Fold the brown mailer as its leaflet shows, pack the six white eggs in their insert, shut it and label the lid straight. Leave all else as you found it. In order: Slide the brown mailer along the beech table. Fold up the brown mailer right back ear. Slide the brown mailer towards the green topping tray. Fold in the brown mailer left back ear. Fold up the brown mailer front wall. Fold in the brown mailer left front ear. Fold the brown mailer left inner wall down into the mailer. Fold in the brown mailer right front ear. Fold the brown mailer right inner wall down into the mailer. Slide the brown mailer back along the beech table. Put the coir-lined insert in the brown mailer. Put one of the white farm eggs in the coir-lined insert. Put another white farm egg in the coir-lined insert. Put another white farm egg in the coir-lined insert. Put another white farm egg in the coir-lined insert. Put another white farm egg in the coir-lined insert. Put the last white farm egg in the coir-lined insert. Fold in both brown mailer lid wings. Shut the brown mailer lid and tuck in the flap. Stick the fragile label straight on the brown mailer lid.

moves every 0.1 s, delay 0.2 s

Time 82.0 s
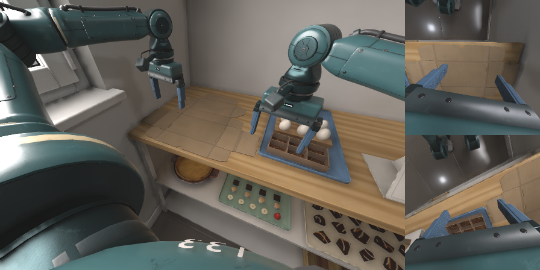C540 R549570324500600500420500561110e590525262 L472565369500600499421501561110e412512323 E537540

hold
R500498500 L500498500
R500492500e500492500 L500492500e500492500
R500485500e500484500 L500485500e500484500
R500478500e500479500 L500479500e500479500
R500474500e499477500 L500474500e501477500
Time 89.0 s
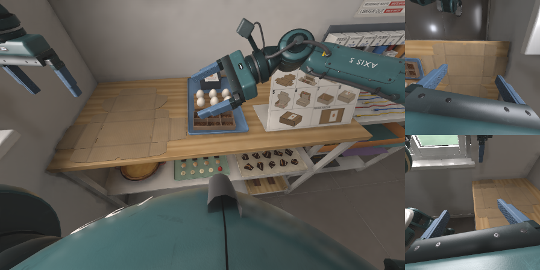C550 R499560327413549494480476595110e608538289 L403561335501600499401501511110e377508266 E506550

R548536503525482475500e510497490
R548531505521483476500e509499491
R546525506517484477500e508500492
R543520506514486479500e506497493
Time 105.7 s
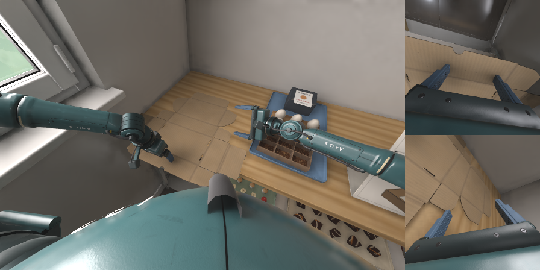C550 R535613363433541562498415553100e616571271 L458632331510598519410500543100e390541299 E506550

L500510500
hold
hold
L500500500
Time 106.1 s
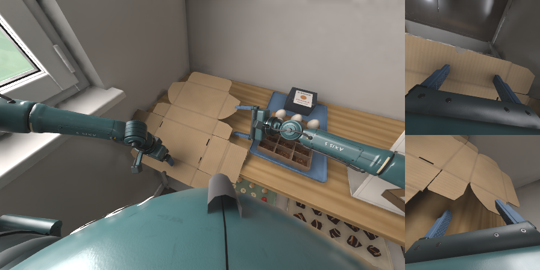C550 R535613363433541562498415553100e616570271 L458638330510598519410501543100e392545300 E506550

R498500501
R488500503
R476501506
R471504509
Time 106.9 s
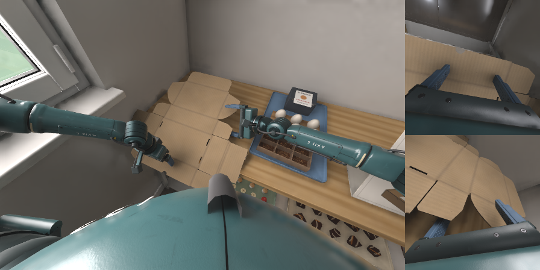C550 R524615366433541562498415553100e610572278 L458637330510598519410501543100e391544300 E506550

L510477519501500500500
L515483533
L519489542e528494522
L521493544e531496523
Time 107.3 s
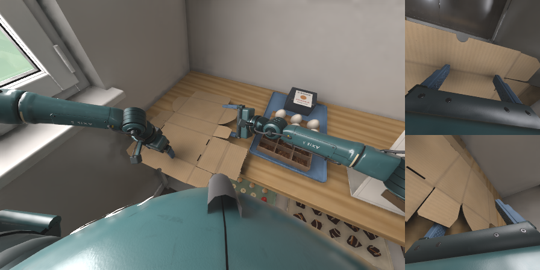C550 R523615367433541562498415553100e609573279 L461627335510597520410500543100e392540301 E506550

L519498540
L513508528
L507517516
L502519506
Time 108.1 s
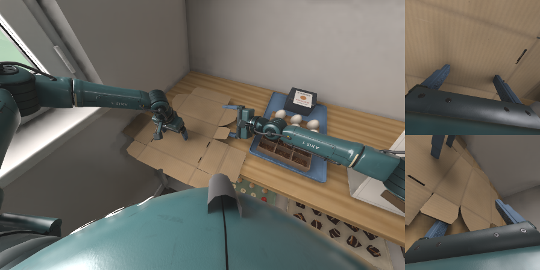C550 R523616367433541562498415553100e608573279 L471630357510597520410500544100e408543312 E506550

L499505499
L499507500
L499510500
L499513500
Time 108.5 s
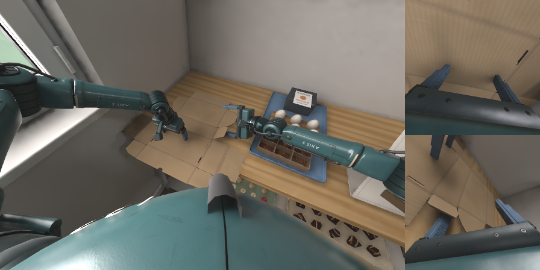C550 R523616367433541562497415553100e608573279 L471631357510597520410500544100e408543312 E506550

L499515499
L499516499
hold
hold
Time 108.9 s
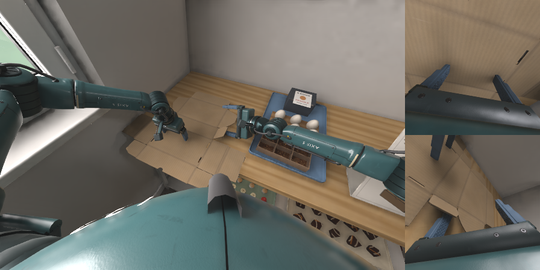C550 R523616367433541562497415553100e608573280 L471631358510597521410500544100e408543313 E506550

R496506499497496494487 L499517499
R493511497495491487475 L499518500
R493510497494490485500
R493508498493490485480
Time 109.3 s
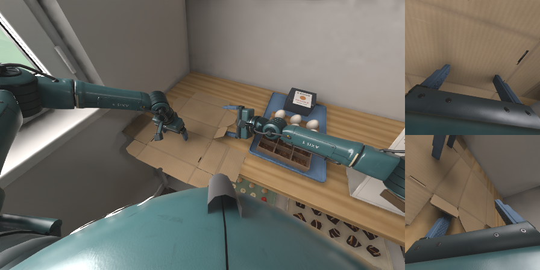C550 R523617366433544560493416554094e608572281 L471631358510597521410500544100e408543313 E506550

R493505499492490485500
R494503500492491484488
R495502500493491484500e485482519
R495501500493491485490e483481519
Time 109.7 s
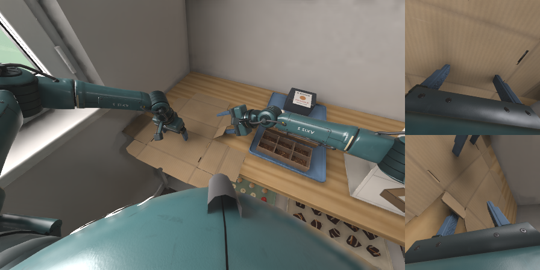C550 R520620365437564545466426558065e604565288 L471631358510597521410500544100e408543313 E506550

R496500500493492484500
R496500501493492484492
R496501500494492484500
R496501500494491484491
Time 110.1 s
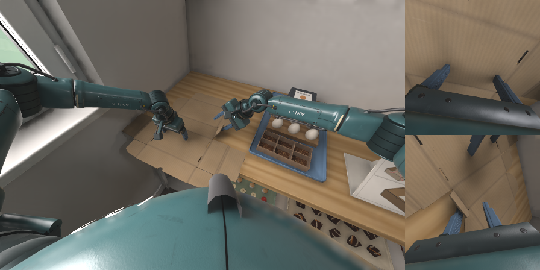C550 R518619364450582530442443559046e597557296 L471630358510597521410500544100e408543313 E506550

R496500500493491484500
R496500501493492484491
R497501501493493483500
R498500501493493484491
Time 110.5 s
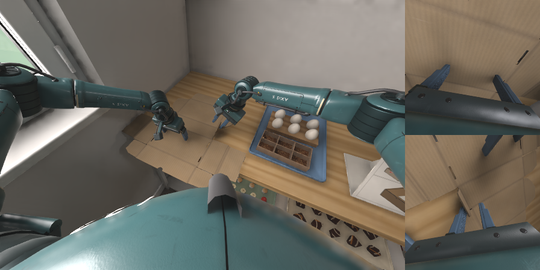C550 R517619363469594516424465554030e585551303 L471630358510597521410500544100e408543313 E506550

R498499502493492484500
R498499502493493485500
R498500502495496490500
R499501502
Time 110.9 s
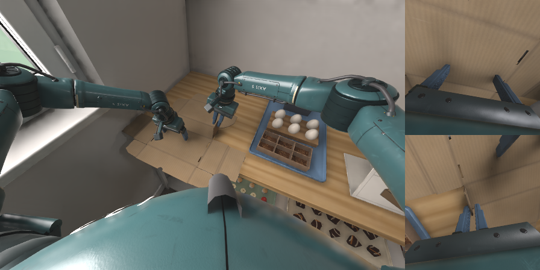C550 R516618363492600504412491547012e570548308 L471630358510597521410500544100e408543313 E506550

R500502502
hold
hold
hold
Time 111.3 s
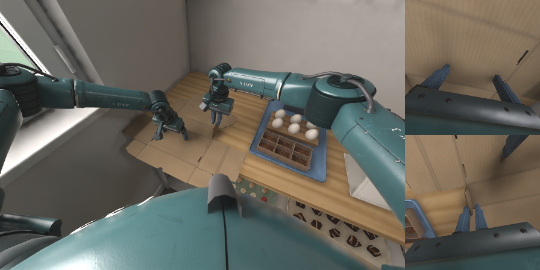C550 R515618363500600500410501544012e563547309 L471630358510597521410500544100e408543313 E506550

R499503503
R499504504
hold
hold
R500503502500499500497
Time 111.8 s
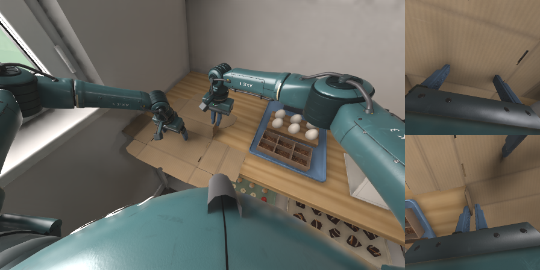C550 R515618363500600500410500544012e563547309 L471630358510597521410500544100e408543313 E506550

R501503502
R502503502500500500497
hold
hold
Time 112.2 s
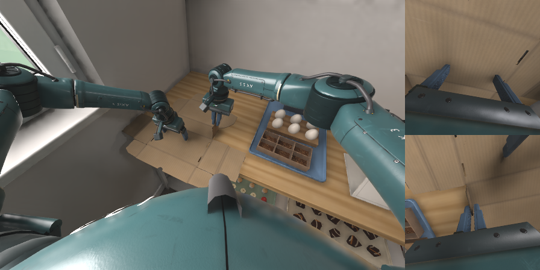C550 R515618363500600500410500543005e563547309 L471630358510597521410500544100e408543313 E506550

R499503503500500501497 L499519499
hold
R498503504500500501500
R498503504500500501507
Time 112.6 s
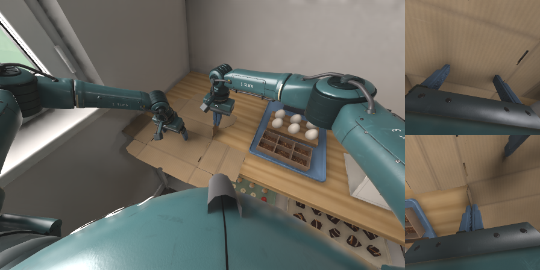C550 R516618363501600500410501544002e564547309 L471630358510597521410500544100e408543313 E506550

R497502503
R494499497
R491496490
R488494484
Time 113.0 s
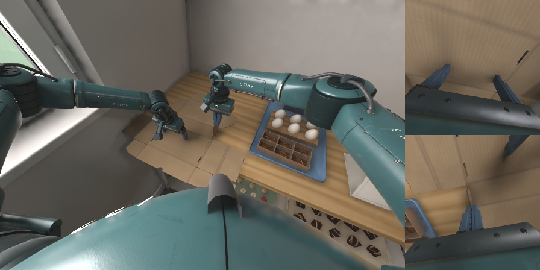C550 R516618363501600500410501544002e564547309 L471630358510597521410500544100e408543313 E506550

R487496481
R486499480498499502507
R485503479
R485506479
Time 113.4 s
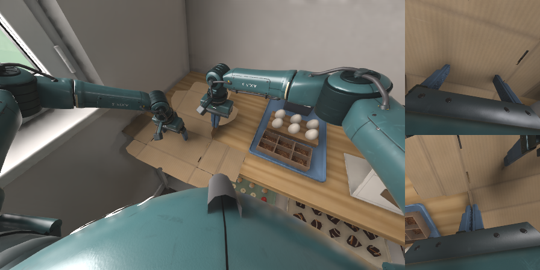C550 R513615357502600502410501544003e567544308 L471630358510597521410500544100e408543313 E506550

R486510479497499502500
R487513480
R488515482
R489518483
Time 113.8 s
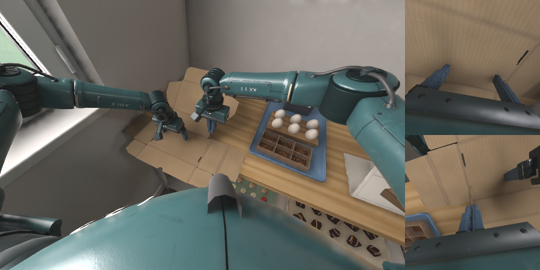C550 R509616349501600502410501544003e569543308 L471630358510597521410500544100e408543313 E506550

R489520485
R492520490500499501500
R495520495502499500500
R497521498503499499500
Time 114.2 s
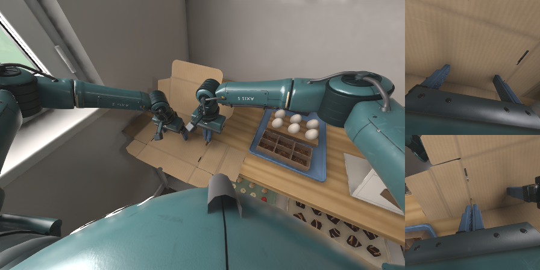C550 R506620342501600501410501544003e569545308 L471630359510597521410500544100e408543313 E506550

R498522500503499499500
R500522502503499499500
R500522503504499499500 L499520499
R500522503504499498500
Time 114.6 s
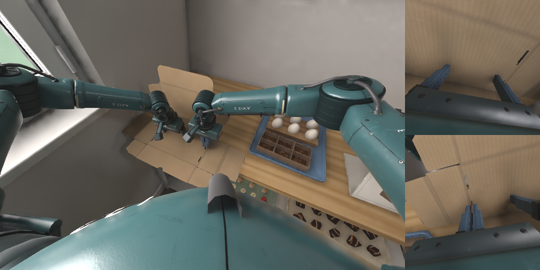C550 R504626339503600506410500544004e568547309 L472630359510597521410500544100e408543313 E506550

R500525501503499498500
R500521501501499499500
hold
hold
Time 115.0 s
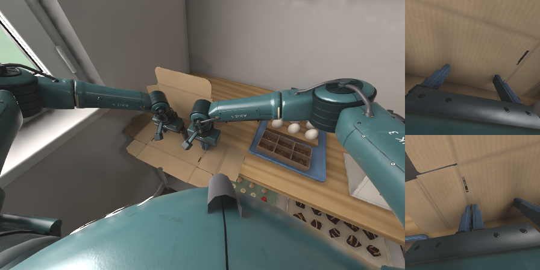C550 R504630339507599513410500545004e566549309 L471630359510597521410500544100e408543313 E506550

hold
R501514501499499500490
R501517501
R501519501
R501520501
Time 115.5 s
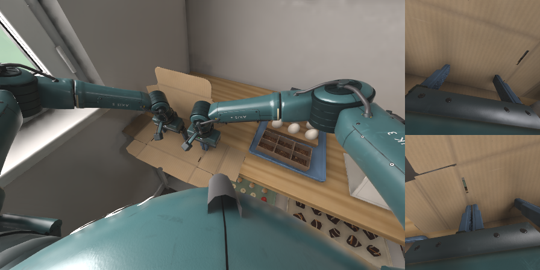C550 R504630340507599513411500545003e566549309 L471630359510597521410500544100e408543313 E506550

R501521501497497501500 L499521499
R500521501493497503500
R500521500490497505500
R500521499488497506500
R500521499489497505500
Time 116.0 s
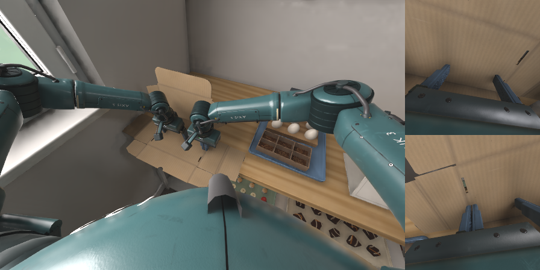C550 R504631340506599512411500546003e565550309 L471630359510597522410500543100e408544314 E506550

R500521500
hold
hold
R501521501498498501500
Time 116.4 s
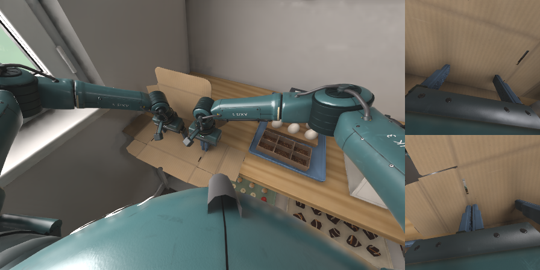C550 R503631339502600504411500545003e566551309 L471630359510597522410500544100e408544314 E506550

R501521501503498498500
R501521501508497496500
R501521501513497493500
R500521500511497494500
R500521500509497495500
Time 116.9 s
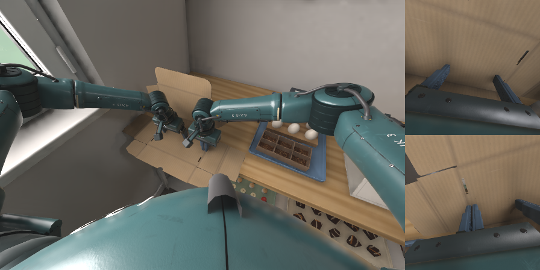C550 R503631339504600508411500546003e566550308 L471630359510597521410500544100e408544313 E506550

hold
hold
R500522500503497498500
R500522499498497501500
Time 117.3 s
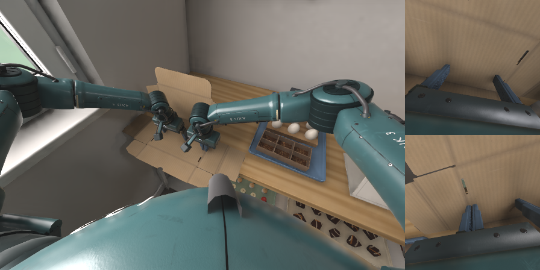C550 R503631339507599515411500546003e565549309 L471630359510597521410500543100e408544313 E506550

R500521499493497503500
R500521499487497506500
R499522499483497508500
hold
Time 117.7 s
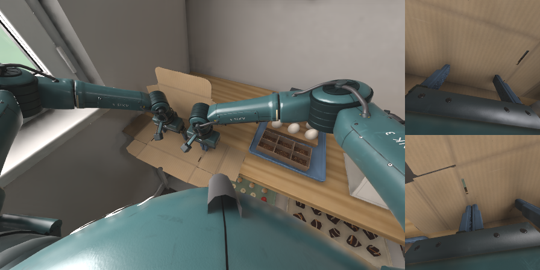C550 R504631340508599515411500546003e565549309 L471630359510597522410500544100e408544314 E506550

R500521502492498504500
hold
R501521502495498502500
L499522499
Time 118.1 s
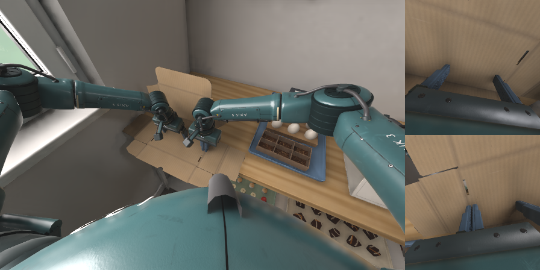C550 R503631339502600504411500545003e566551309 L471630359510597522410500543100e408544314 E506550

hold
R501520502 L498521499
R502514500 L497517498
R503509498 L497513497
R503508498 L496513497
R501508498 L496512496
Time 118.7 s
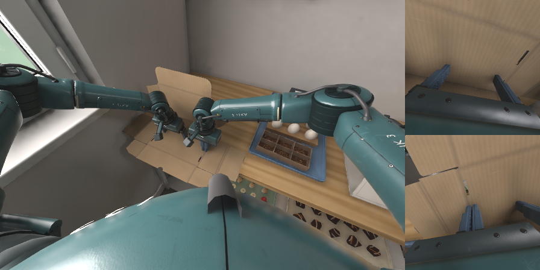C550 R503631338502600503411500545002e567551308 L471630359510597522410500543100e408543313 E506550

R500508494497501501500 L497512493499501501500
R499508488497503501500 L497512489498502501500
R498507484497503501500 L497512485498504502500
R499507483497503501500 L498513485498503502500
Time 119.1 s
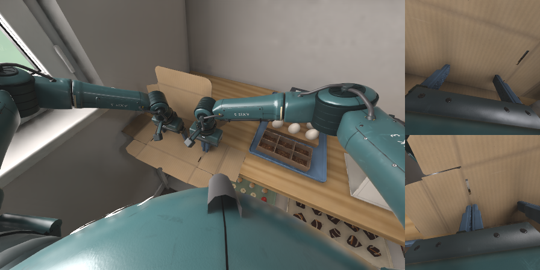C550 R504631337501600503410500544002e568551307 L471630358511597522410500544100e407543312 E506550

R507507485 L506513485
R517506486 L515513485498501502500
R528507485 L526513482
R536507484 L533513480
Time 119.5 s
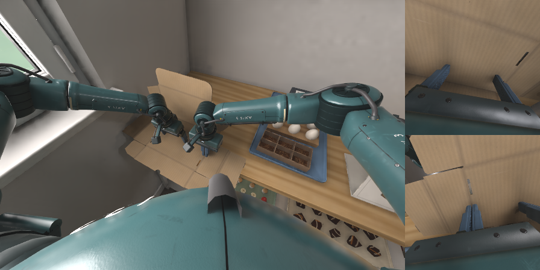C550 R505631331501600501411500546002e571551307 L472630354511597522412500547099e406543311 E506550

R540506483 L537513479
R542506483 L538513478
R493501505500501499500 L499501503500499500500
hold
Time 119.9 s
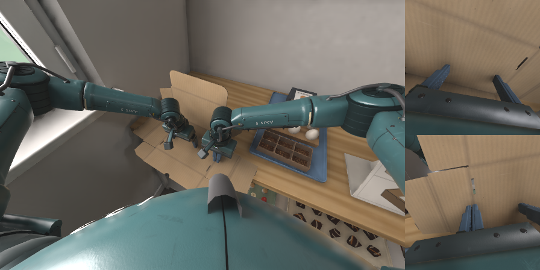C550 R517631324500600500411500546004e584549304 L483630348512597521412500548099e413544314 E506550

hold
hold
hold
hold
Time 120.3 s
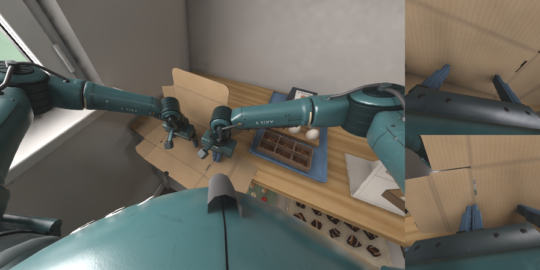C550 R515631325500600500411500546002e582549304 L483630348512597521412500548100e413543314 E506550

R500502501 L493494513503503498480
L488489526506506496500
L487494530508507496500
L490504525507507496500
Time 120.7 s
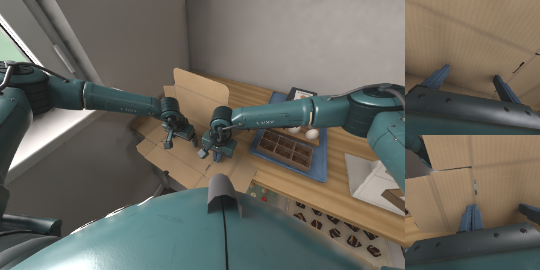C550 R515631325500600500411500546002e581549304 L482629350513597522413500549097e411543313 E506550

L495511515
L498513507
L500509502501500500500
hold
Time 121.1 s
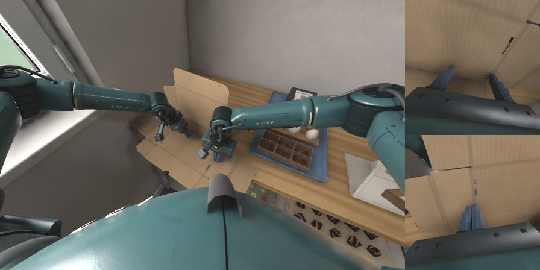C550 R515631325500600500412500547002e582549304 L478629360520594529418500557080e407544311 E506550

hold
R504501498 L504508497
R510501495 L509507493499499500500
R516501493 L515508488499498500500
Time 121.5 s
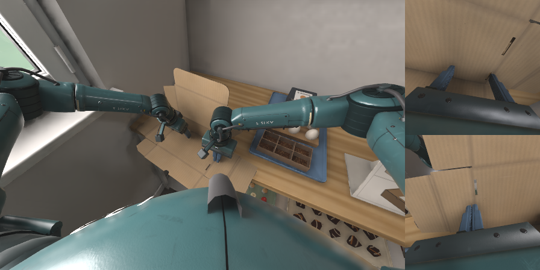C550 R515631325501600500411500546002e581549304 L478630361521593530418500557080e407545312 E506550

R520501491500502500500 L518508485499497501500
R521501490 L520508483499497501500
R522501491 L520508482499497500500
R523502490 L520508481499497501500
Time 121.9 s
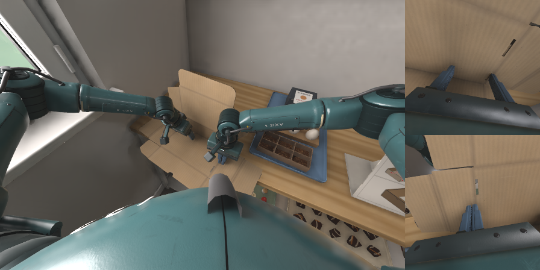C550 R520631322500600500411500546002e587548302 L483630358520593531417500555079e410545313 E506550

R523502490500502499500 L521508481499497501500
R523502489 L521508481499497500500
R522501490 L521508481499497501500
R521501490500502500500 L520508482499497501500
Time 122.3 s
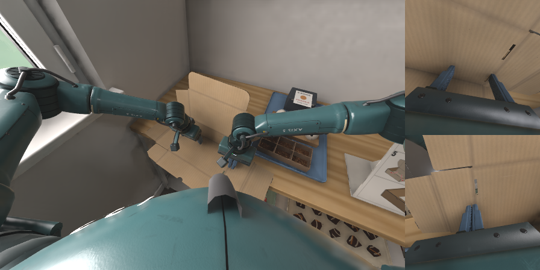C550 R529631317500600500412500547002e596547298 L492630351519593532414500551079e415547315 E506550

R518501492 L517508484498498501500
R511501496 L510508489
R505501499
hold
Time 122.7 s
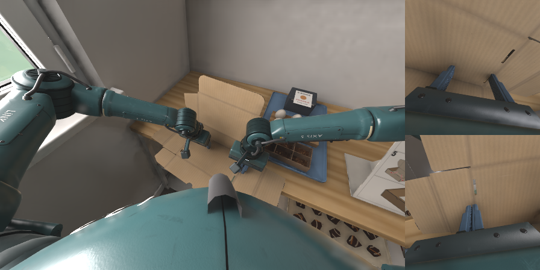C550 R538631313500600500412500548002e604547293 L499630345518593533412500548080e421549317 E506550

hold
L493492498498498499500
L485479501496496497460
L474477513495492494460
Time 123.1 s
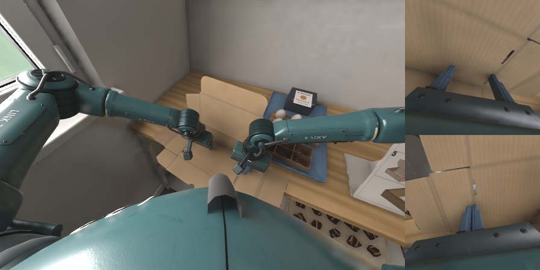C550 R539631312500600500412500548002e605546292 L500630344517593532412500548080e422549317 E506550

L465486521492489492460e468489487
L461492525491488491460
L461493526491488491460
L463494528491487491460
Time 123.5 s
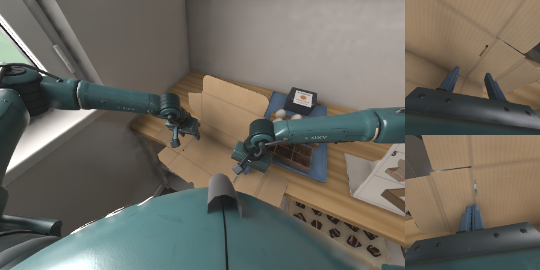C550 R539631312500600500413500549002e605546292 L488622350522594525407513535053e410544313 E506550

L469495532491487491460
L479499539491488491500
L488502545492488491500
L495505547493489492500
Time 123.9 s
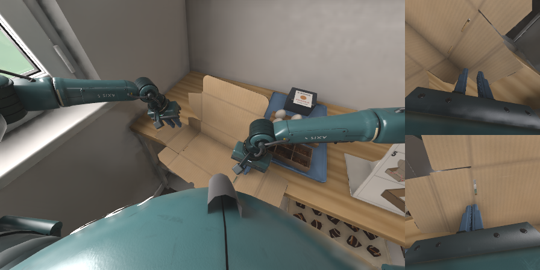C550 R539631312500600500413500549002e605546292 L473619363531593518405529514017e401544308 E506550

L498508544493490493500
L507518532496494496500
L514526520499497499500
L512524510500499500500
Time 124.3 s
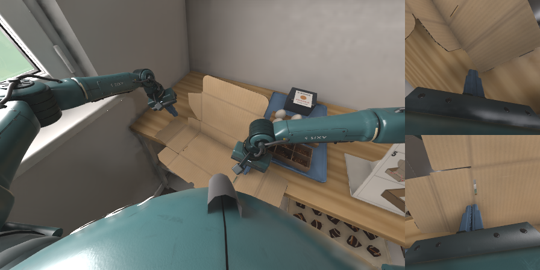C550 R539631312500600500413500549002e605546292 L471622383540591512409541495000e411551312 E506550

L505516504
L501508501
L500503499
hold
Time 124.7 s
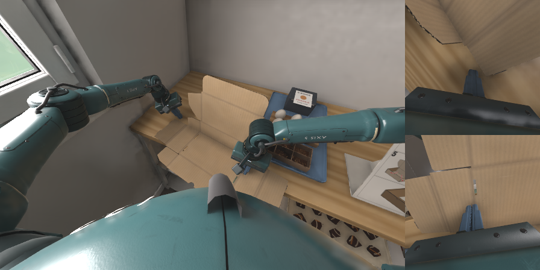C550 R539631312500600500413500549002e605546292 L475630387540591512409541494000e421558315 E506550

hold
R502501500 L499503491500499501500
R504501499 L499503482500498501500
R507501497 L501503475499498500500
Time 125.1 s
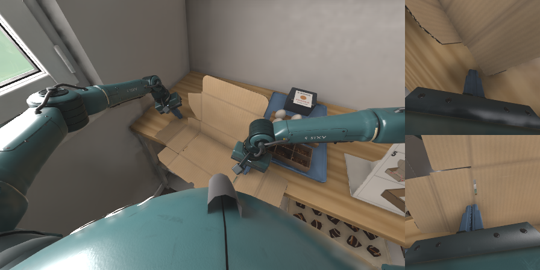C550 R539631312500600500413500549002e605546292 L475630386540591513409541494000e421558315 E506550

R510501495 L504503473499498500500
R514501494 L507503473499497500500
R517501493e512495490 L510503474499496500500e488491496
R520501491 L514503477499496500500
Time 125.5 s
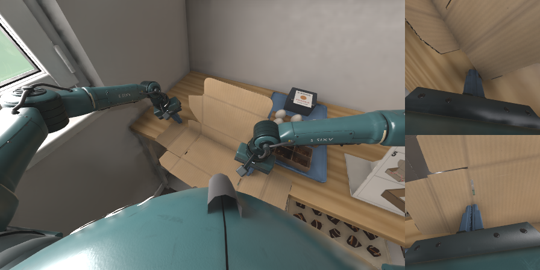C550 R542631311500600500413500548002e607546290 L476630377540591515409541491000e412556312 E506550

R523501490 L519503478499497500500
R525501489 L524503481
R526501489 L528503484
R526501489 L531503485
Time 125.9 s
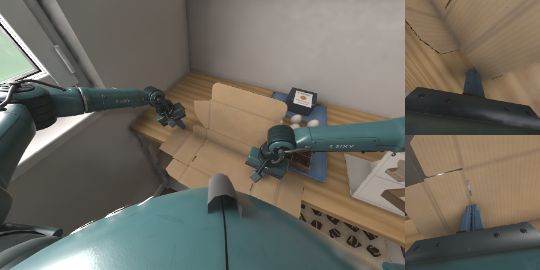C550 R551631307500600500413500548002e614544284 L481630368538591518410541486000e409552311 E506550

R527501488 L531503487
R527501488 L530503487
R526501488 L529503487
R525501488 L529503487
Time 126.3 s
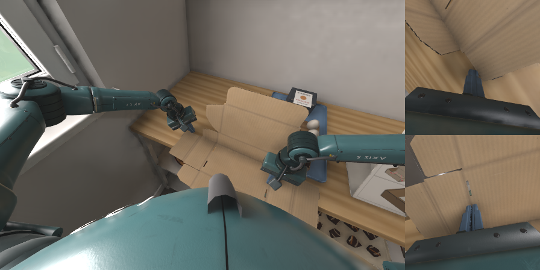C550 R562631301500600500413500548002e622543274 L493630363538591517410541486000e413552314 E506550

R525501490 L528503487
R522501491 L525503488
R518501493 L521504490
R511501496 L513504494e509499503
